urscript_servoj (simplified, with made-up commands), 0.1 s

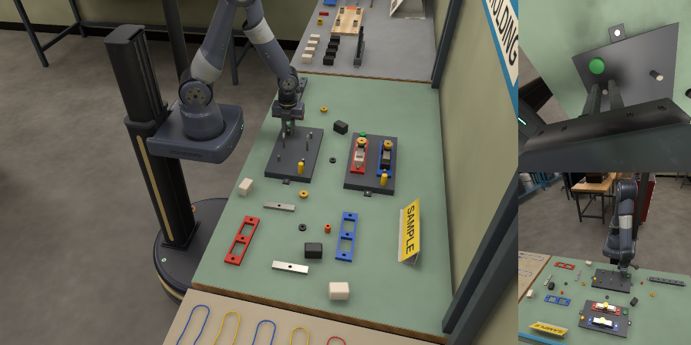R joints -18 34 118 1 27 108, 355 100 883, 0 1 -100, 100 0 0, 17. Torso joints 546. Base. Camera 631 -1111 1816, -23 70 -67, 96 26 -6
servoj([-0.3201, 0.5995, 2.0602, 0.0129, 0.4788, 1.8811])
rq_move(215)
set_torso([0.546])
set_base([0.000, 0.000, 0.0000])

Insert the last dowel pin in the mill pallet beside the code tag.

servoj([-0.3187, 0.6000, 2.0591, 0.0149, 0.4797, 1.8774])
rq_move(208)
set_base([0.000, 0.000, 0.0001])
